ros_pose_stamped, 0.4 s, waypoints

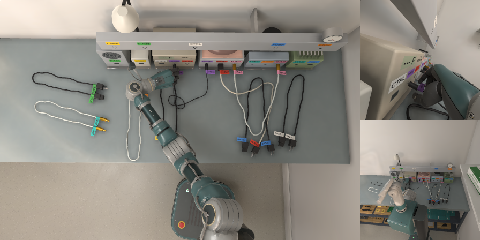R 320 -702 891, -34 -53 -77, -80 -27 54, 16, tips 15 25 124, 15 68 125, 6 43 74, -10 40 66, -22 39 59. Base. Camera 224 -318 2125, 2 -13 -99, -98 -18 0
pose: {position: {x: 0.3196, y: -0.7019, z: 0.8906}, orientation: {x: 0.797, y: -0.502, z: -0.001, w: 0.336}}
gripper: {position: 0.0157}
thumb: {thumb_x: 0.0152, thumb_y: 0.0252, thumb_z: 0.1243}
index: {index_x: 0.0148, index_y: 0.0684, index_z: 0.1254}
middle: {middle_x: 0.0063, middle_y: 0.0433, middle_z: 0.0742}
ring: {ring_x: -0.0095, ring_y: 0.0398, ring_z: 0.0656}
little: {little_x: -0.0215, little_y: 0.0394, little_z: 0.0595}
base: {forward: 0.0000, left: 0.0000, turn_left: 0.000}

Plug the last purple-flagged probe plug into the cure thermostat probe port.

pose: {position: {x: 0.3198, y: -0.6917, z: 0.8906}, orientation: {x: 0.796, y: -0.481, z: -0.033, w: 0.366}}
gripper: {position: 0.0125}
thumb: {thumb_x: 0.0152, thumb_y: 0.0273, thumb_z: 0.1243}
index: {index_x: 0.0152, index_y: 0.0652, index_z: 0.1249}
middle: {middle_x: 0.0062, middle_y: 0.0435, middle_z: 0.0742}
ring: {ring_x: -0.0096, ring_y: 0.0403, ring_z: 0.0653}
little: {little_x: -0.0211, little_y: 0.0390, little_z: 0.0591}
base: {forward: 0.0000, left: -0.0002, turn_left: 0.000}
